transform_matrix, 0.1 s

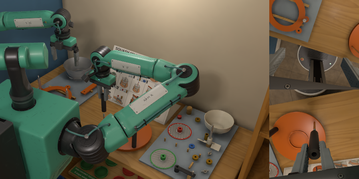R 423 -93 233, 0 -1 -100, 14 99 -1, 21. L 482 138 328, 0 0 -100, 0 -100 0, 110. Base. Camera -575 -683 1108, 74 33 -58, 42 -91 3
right matrix: -0.990 0.141 0.004 0.423 0.141 0.990 -0.008 -0.093 -0.005 -0.007 -1.000 0.233; gripper: 0.021
left matrix: 1.000 0.001 -0.002 0.482 0.001 -1.000 0.000 0.138 -0.002 0.000 -1.000 0.328; gripper: 0.110
base: 0.000 0.000 0.000

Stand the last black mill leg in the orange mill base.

right matrix: -0.990 0.141 0.004 0.423 0.141 0.990 -0.007 -0.093 -0.005 -0.006 -1.000 0.220; gripper: 0.000
left matrix: 1.000 0.001 -0.001 0.482 0.001 -1.000 0.000 0.138 -0.001 0.000 -1.000 0.328
